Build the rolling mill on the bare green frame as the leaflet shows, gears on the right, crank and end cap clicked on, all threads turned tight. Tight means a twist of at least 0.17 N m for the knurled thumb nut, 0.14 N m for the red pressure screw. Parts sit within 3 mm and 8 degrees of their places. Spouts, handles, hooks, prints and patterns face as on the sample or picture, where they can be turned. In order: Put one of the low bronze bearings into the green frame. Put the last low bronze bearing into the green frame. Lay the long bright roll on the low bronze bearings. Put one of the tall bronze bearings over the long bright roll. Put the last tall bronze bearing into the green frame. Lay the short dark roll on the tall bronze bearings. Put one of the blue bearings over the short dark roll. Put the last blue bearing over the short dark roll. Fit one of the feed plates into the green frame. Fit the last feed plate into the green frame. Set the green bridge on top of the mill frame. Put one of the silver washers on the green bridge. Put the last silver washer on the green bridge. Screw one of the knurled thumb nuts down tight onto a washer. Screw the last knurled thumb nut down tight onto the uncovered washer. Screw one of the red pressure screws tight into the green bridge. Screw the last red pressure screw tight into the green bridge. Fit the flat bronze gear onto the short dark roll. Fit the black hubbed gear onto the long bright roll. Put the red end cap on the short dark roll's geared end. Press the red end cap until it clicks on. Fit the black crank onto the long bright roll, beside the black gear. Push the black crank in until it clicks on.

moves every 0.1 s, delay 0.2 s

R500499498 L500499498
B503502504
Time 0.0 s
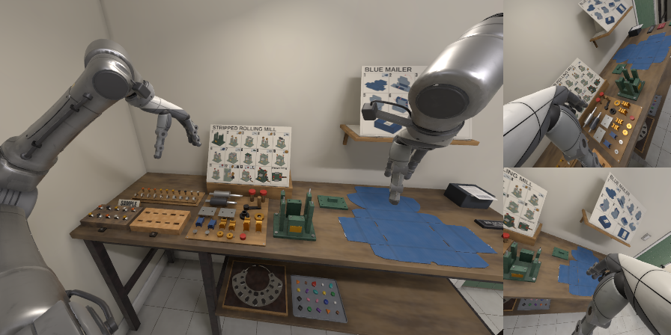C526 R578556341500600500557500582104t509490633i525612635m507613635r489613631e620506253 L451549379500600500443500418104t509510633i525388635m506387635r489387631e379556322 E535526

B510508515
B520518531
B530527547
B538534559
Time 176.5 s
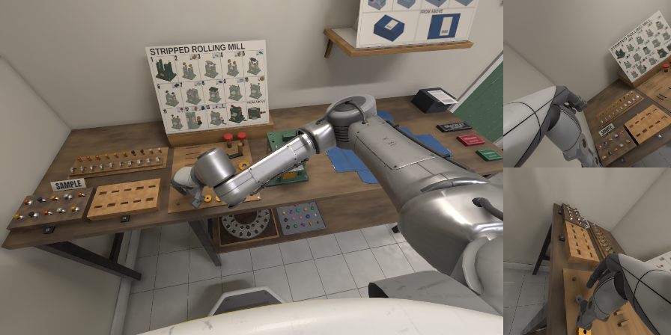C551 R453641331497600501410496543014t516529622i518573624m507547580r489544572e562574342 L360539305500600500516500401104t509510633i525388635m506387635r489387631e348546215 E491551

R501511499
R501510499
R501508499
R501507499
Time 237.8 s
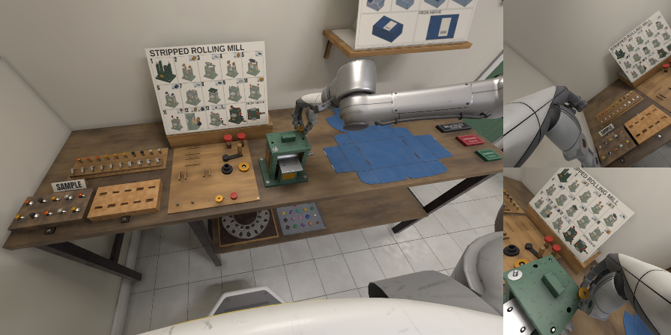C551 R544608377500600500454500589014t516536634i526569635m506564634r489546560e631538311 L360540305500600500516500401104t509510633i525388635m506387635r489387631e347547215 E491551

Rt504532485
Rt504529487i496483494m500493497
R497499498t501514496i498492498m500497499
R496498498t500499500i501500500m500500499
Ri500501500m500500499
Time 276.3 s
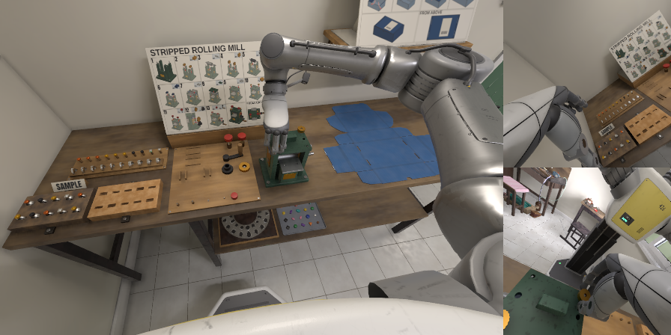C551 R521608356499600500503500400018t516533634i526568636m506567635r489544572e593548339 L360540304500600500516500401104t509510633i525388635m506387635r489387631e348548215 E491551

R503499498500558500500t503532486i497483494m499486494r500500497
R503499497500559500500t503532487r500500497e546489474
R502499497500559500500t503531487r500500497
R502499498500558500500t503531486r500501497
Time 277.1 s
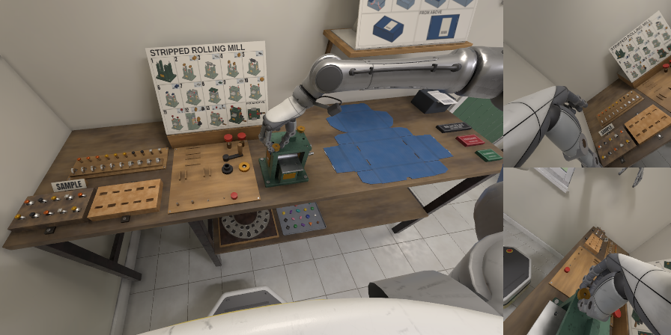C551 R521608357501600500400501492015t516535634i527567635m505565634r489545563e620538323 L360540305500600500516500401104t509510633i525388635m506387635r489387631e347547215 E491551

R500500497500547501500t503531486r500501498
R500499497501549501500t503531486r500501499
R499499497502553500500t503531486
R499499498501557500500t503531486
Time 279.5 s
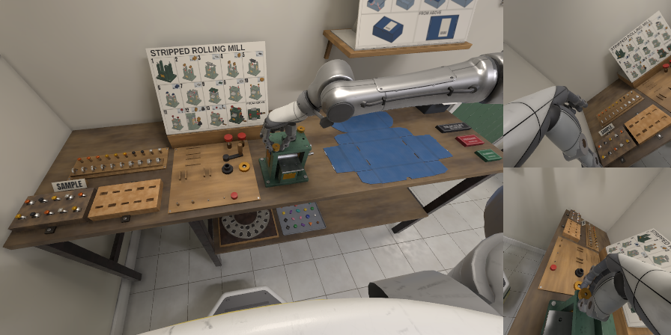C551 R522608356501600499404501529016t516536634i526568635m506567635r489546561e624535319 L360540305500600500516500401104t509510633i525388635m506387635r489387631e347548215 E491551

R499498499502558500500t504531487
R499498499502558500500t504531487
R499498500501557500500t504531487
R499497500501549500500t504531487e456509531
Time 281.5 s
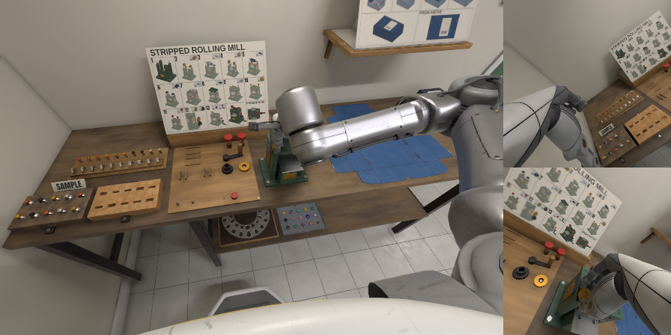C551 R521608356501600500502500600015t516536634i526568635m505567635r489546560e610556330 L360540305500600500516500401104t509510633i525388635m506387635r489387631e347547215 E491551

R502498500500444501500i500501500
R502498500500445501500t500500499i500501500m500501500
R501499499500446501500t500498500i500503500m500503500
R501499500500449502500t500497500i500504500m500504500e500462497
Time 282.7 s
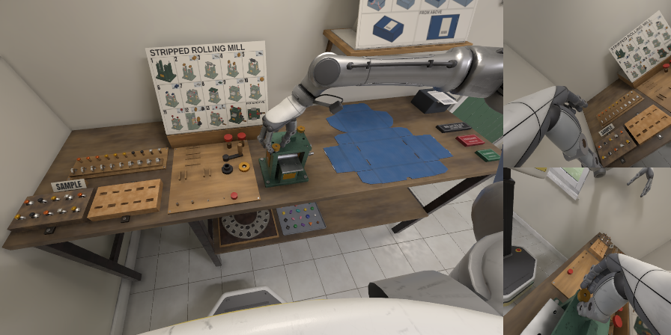C551 R521608356500600500405500470023t515531635i526570636m507570635r489543570e619539324 L360540305500600500516500401104t509510633i525388635m506387635r489387631e348547215 E491551

R502500499500513500500t503530489i498487495m500488494r500500497
R501500499500517500500t506544477i496479491m499480489
R501499499500519500500t506545475i496477490m499478488r500500497
R501499499500520500500t506545475i496476490m498477488r500500497
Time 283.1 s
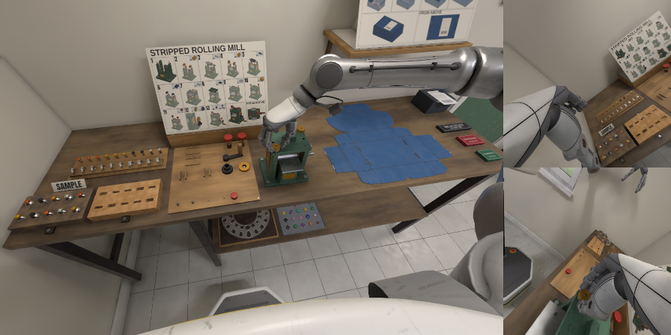C551 R521608356500600500402500480017t516534634i526567635m507567635r489543571e620538323 L360540305500600500516500401104t509510633i525388635m506387635r489387631e347547215 E491551

R501499498500520500500t506545475r500500497
R501499497500520500500t506545476i497477491r500501497e506496494
R501499497501520500500t505542479i497480492m493480490r500501497
R501499497501519500500t505537483i497483494m493481492r500501497
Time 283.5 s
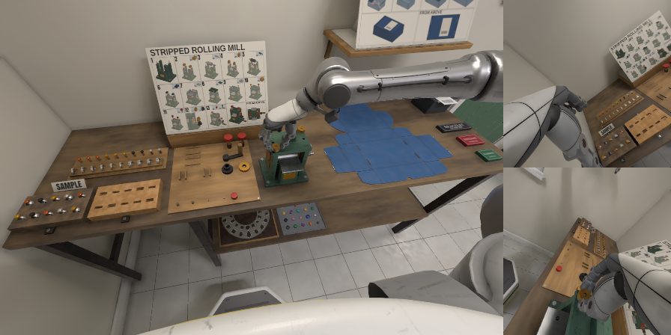C551 R521608356500600500400500508016t516535634i525567635m512567634r489543566e624536319 L360540305500600500516500401104t509510633i525388635m506387635r489387631e348547215 E491551

R501499497500519501500t504532486i496486495m496484493r500501497
R501499499500520501500t504529488i497487495m500487494
R501499499500520500500t503527489r500501498
R501499499500520500500t503527490i498487496m500488495r500501499
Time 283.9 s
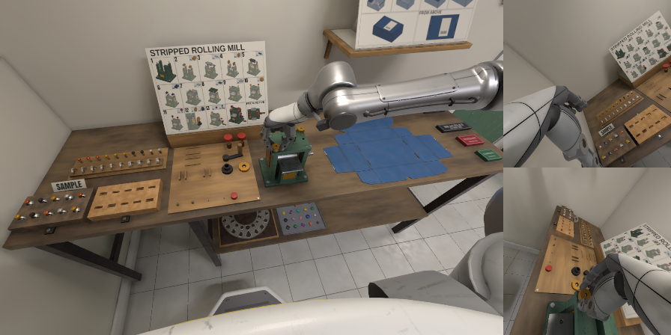C551 R521608356500600500406500534015t516535634i526567635m505567635r489545562e626538318 L360540305500600500516500401104t509510633i525388635m506387635r489387631e347547215 E491551

R500499499501520500500t503528489i498486495m500486494r500501499
R500499499501519500500t502522492i498489496m500490495
R501499499500514500500t501507498i499497499m500497499
R501499499500505500500t500500499i500501500m500501500r500499501
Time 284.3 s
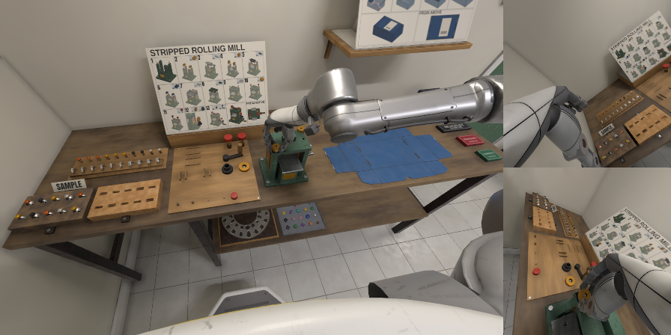C551 R521608356500600500420500559016t516535634i526567635m506567635r489546561e627543317 L360540305500600500516500401104t509510633i525388635m506387635r489387631e347547215 E491551

R501499499500482500500t500500499i500501500e501486498
R501500499500462500500t500500499i500501500m500501500
R502499500500454500500i499501500e492464503
R502498501500456500500t500497501i499503500m500503500
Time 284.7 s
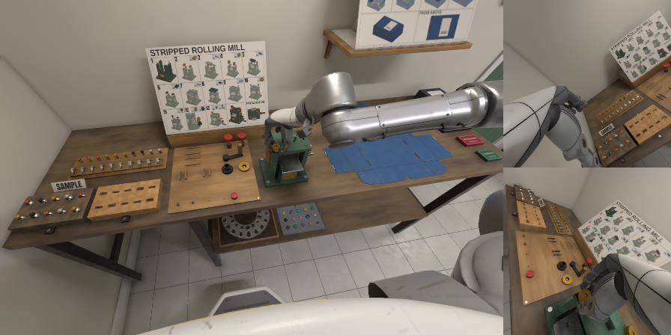C551 R521608356501600500421501562019t516533634i526568635m506569635r489545561e626543318 L360540305500600500516500401104t509510633i525388635m506387635r489387631e347547215 E491551

R501498501500456500500t499496501i500504500m499504500e481488515
R500499499499452500500i500504499
R499498498499459501500t500503500i500496500m501496500r500498510
R499497498499480501500t501506500m502495500
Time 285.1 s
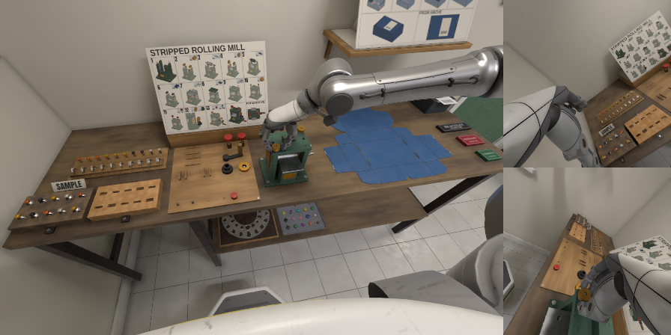C551 R522608356501600501401501512024t515531634i525572636m506571635r489545561e622533320 L360540305500600500516500401104t509510633i525388635m506387635r489387631e347547215 E491551

R501499498499499500500m501495500
R502499498499506500500t500499500i500496500m500495500
R502499498500510500500t501507498i500496499m500497499
R501500499500515499500t503527490i498488496m500488494r500501498
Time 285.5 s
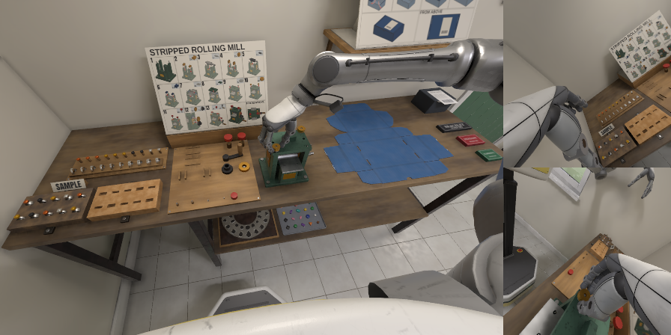C551 R521607356500600500404500470020t516533635i526569636m507568636r489543571e618536324 L360540305500600500516500401104t509510633i525388635m506387635r489387631e348547215 E491551

R501500499500518499500t506543479i497480492m499481489r500500497
R501499498500520500500t507547474i496477490m499478488r500500497
R501499498500520501500t506546475m499478489r500500497
R501499498500520501500t506545475r500500497
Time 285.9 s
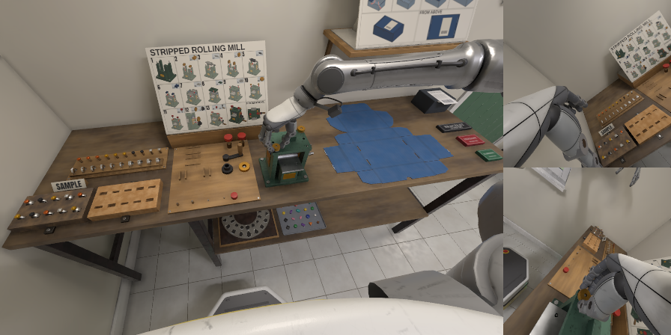C551 R521608356501600500401501489016t516535634i526567635m507566635r489544569e620534322 L360540305500600500516500401104t509510633i525388635m506387635r489387631e347547215 E491551

R501499497500520500500t506545476i496478491m494478489r500500497
R501499497501520500500t505540480i496481492m495480490r500501497
R501499498501520500500t505537483i496482493m499483492r500501497
R500499498500519501500t504533485i496482493m503490495r500501497e505507497
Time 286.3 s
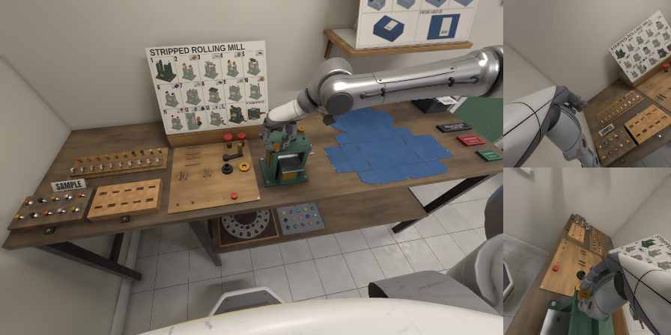C551 R522608356500600499401501517015t516535634i527567635m506566635r489544565e623533319 L360540305500600500516500401104t509510633i525388635m506387635r489387631e347547215 E491551

R499499497500520500500t503531486i496482493m501490495r500501497
R499499497500520500500t503530488i496483494m501490496
R499499497500520500500t503529488i495484494r500502499
R499499497500520500500t503529488m501490495
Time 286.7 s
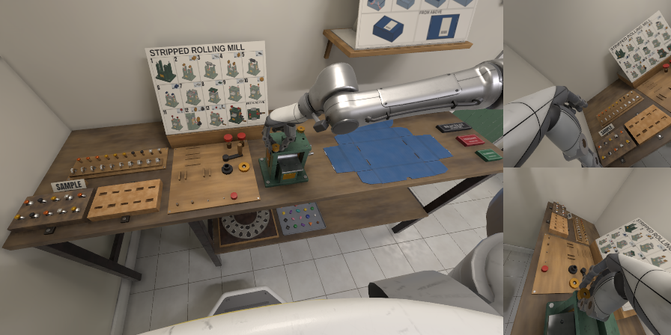C551 R522608356500600500410501543014t516536634i528567635m505564634r489545561e625536317 L360540305500600500516500401104t509510633i525388635m506387635r489387631e347547215 E491551

R499499498501518500500t501516494i497491497m501494497r500501500
R499499498501513501500t500502500i501499500m500499500r500499500
R499499498500499501500t500499500i501500500m499500500
R500500498499474499500i500501500
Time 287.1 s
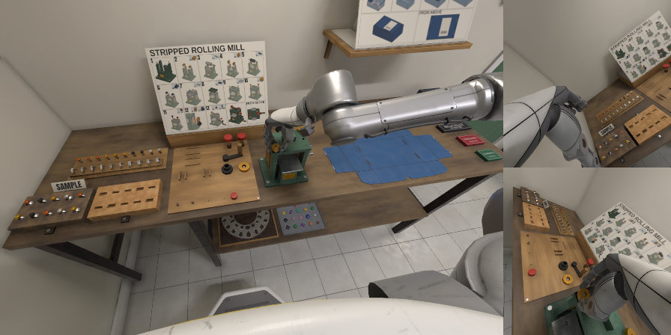C551 R522608356501600500424501565015t516535634i527568635m506565634r489547560e626541318 L360540305500600500516500401104t509510633i525388635m506387635r489387631e347548215 E491551

R500500498500457499500i500501500m500501500e491464502
R500499499500455500500t500500499i500501500
R501498500500459501500t499496500i500504500m501504500e485478509
R500498500500458500500t499494500i499504500m501506500r500498505e485508515
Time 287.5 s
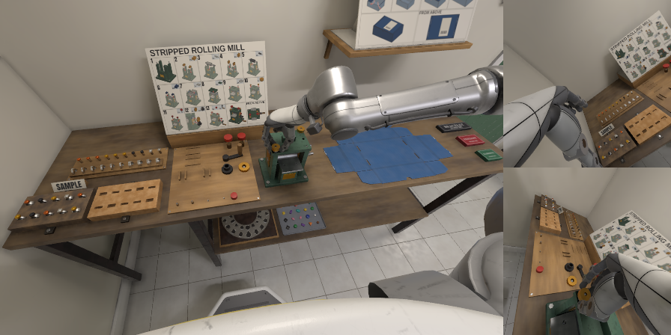C551 R521608356501600500410501543018t516534634i528569636m504567635r489546560e625535318 L360540305500600500516500401104t509510633i525388635m506387635r489387631e347547215 E491551

R500499499500454500500t499496500i498502500m502506500r500497507
R500499498499463501500t501504501i498494500m502497501r500498510
R500498498498483501500t501505501i499494500m501496501
R501499498499500500500t501505500i499494500m500495500
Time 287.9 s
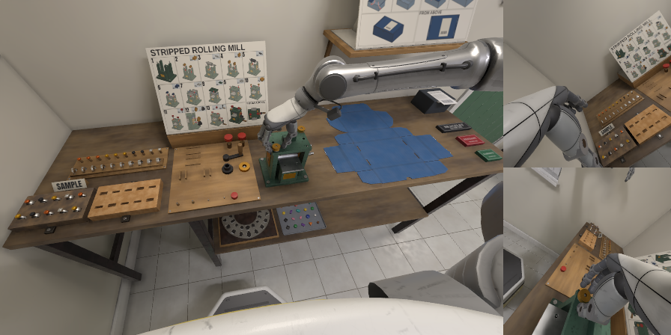C551 R522608357501600501401501484028t515528634i527573636m506573635r489544565e620533323 L360540305500600500516500401104t509510633i525388635m506387635r489387631e347547215 E491551

R502499498500507499500t500501500i500496500m500495500
R502500498500510499500t502519494i499491497m500491496r500501498
R502500499500515500500t504537485i497483493m499483492r501500497
R502500499500519500500t506546476i496478490m498479488r500500497
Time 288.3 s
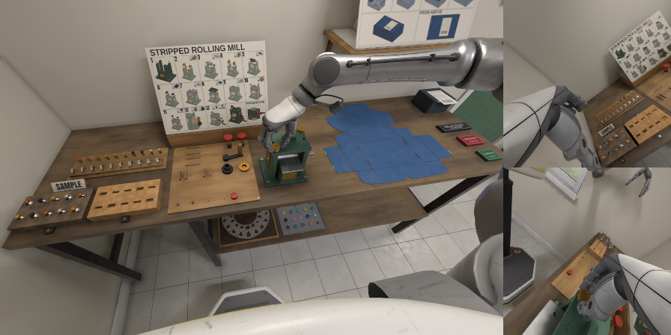C551 R521607356500600500404500473020t515532635i526567636m507568636r489543572e618535324 L360540305500600500516500401104t509510633i525388635m506387635r489387631e347547215 E491551

R502499499500520500500t506544477i496479491r500500497
R501499499500520500500t505543478i496478491m501480490r500500497
R500499499501520500500t505541479i495477490m504484492r500500497
R500499498501520500500t504539481i495478491m502484492r500501497
